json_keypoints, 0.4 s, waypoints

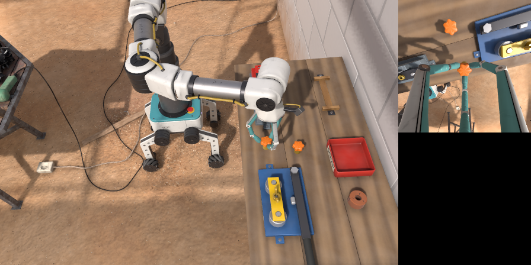R 418 -673 937, -1 0 -100, -71 -70 1, 28, tips 0 -20 197, 16 10 198, -19 12 199. Base. Camera 294 -1316 1865, -8 60 -80, 99 0 -11
{"arm": {"points": [418.3, -673.1, 1057.4, 434.6, -656.7, 937.3, 400.6, -690.0, 937.6], "thumb": [0.0, -19.6, 197.3], "index": [15.8, 9.6, 197.8], "middle": [-19.2, 11.8, 199.1]}, "base": [0.0, 0.0, 0.000]}

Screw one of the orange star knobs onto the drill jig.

{"arm": {"points": [419.5, -656.3, 1080.6, 438.5, -627.8, 960.4, 398.6, -685.4, 960.8], "thumb": [0.0, 19.1, 180.4], "index": [-32.6, -15.5, 169.1], "middle": [32.0, -22.1, 166.2]}}
